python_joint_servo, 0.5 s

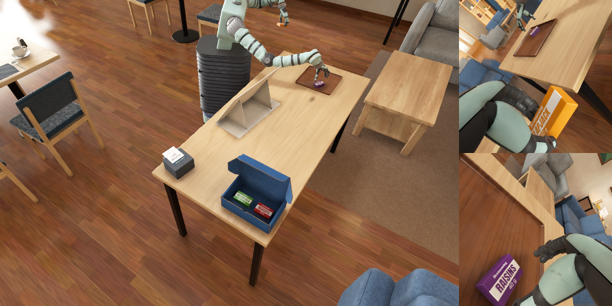R joints 60 38 6 56 72 -91 -18, 692 -387 73, 10 -14 -98, 82 57 0, 78, tips 13 -6 105, 18 84 106, 4 85 105. L joints 37 64 -7 132 109 -98 38, 428 207 153, 0 0 -100, -64 77 0, 31, tips 13 -17 104, 17 -60 105, 4 -60 105. Torso joints 177. Base. Camera 278 -2088 1195, -8 65 -76, 99 12 -1
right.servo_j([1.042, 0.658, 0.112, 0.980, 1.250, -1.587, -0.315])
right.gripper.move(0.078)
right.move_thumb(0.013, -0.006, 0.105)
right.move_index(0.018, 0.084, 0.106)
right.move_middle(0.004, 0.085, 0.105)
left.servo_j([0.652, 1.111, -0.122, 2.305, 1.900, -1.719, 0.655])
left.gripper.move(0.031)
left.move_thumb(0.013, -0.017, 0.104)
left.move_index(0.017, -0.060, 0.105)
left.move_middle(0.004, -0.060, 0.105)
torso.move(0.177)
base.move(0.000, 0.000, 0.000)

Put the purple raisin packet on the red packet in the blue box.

right.servo_j([1.003, 0.614, 0.094, 0.911, 1.193, -1.441, -0.418])
right.gripper.move(0.069)
right.move_thumb(0.012, -0.002, 0.105)
right.move_index(0.018, 0.079, 0.106)
right.move_middle(0.004, 0.080, 0.105)
left.servo_j([0.651, 1.111, -0.121, 2.305, 1.900, -1.719, 0.655])
left.gripper.move(0.016)
left.move_thumb(0.013, -0.033, 0.100)
left.move_index(0.018, -0.050, 0.103)
left.move_middle(0.003, -0.054, 0.103)
